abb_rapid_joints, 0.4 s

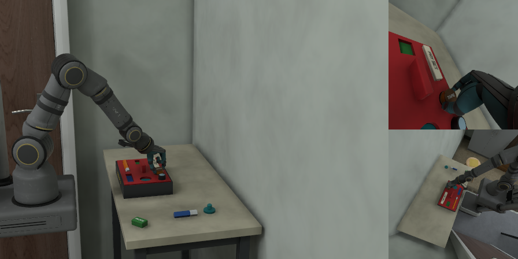R joints 14 20 33 126 0 -7 -17, 475 173 69, 13 6 -99, 86 50 14, 14, tips 13 21 104, 12 58 105, 5 38 52. Torso joints 510. Base. Camera 176 -1486 703, 24 93 -28, 97 -25 1
MoveAbsJ [13.5,20.4,33.1,126.2,0.0,-7.4,-16.9], vmax, fine, tool0;
g_MoveTo 14.5;
Set_thumb [12.7,21.1,104.5];
Set_index [12.4,58.3,104.8];
Set_middle [5.4,38.0,52.5];
Set_torso [509.9];
Set_base [0.0,0.0,0.0];

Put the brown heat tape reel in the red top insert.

MoveAbsJ [9.1,21.0,28.9,123.9,1.8,-3.2,-17.6], vmax, fine, tool0;
g_MoveTo 0.0;
Set_thumb [13.0,31.6,101.6];
Set_index [14.0,48.3,102.3];
Set_middle [5.4,38.0,52.4];
